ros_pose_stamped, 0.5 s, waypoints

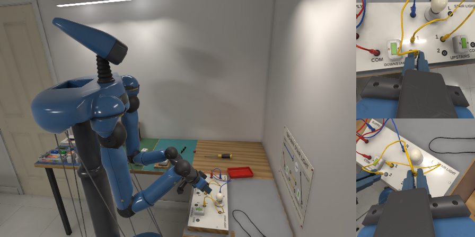R 472 -144 157, 53 29 -80, 49 -87 1, 10. L 428 -8 85, 56 -30 -77, -46 -89 0, 10. Base. Camera 332 -1032 888, 2 93 -36, 100 -4 -6
right_pose: {position: {x: 0.4719, y: -0.1444, z: 0.1571}, orientation: {x: -0.916, y: -0.244, z: -0.308, w: 0.078}}
right_gripper: {position: 0.0099}
left_pose: {position: {x: 0.4278, y: -0.0080, z: 0.0855}, orientation: {x: 0.914, y: -0.224, z: 0.327, w: 0.083}}
left_gripper: {position: 0.0101}
base: {forward: 0.0000, left: 0.0000, turn_left: 0.000}

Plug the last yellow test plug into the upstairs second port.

right_pose: {position: {x: 0.4720, y: -0.1443, z: 0.1572}, orientation: {x: -0.915, y: -0.247, z: -0.308, w: 0.085}}
right_gripper: {position: 0.0000}
left_pose: {position: {x: 0.4268, y: -0.0078, z: 0.0673}, orientation: {x: 0.914, y: -0.224, z: 0.327, w: 0.083}}
left_gripper: {position: 0.0001}
base: {forward: -0.0001, left: 0.0001, turn_left: 0.000}
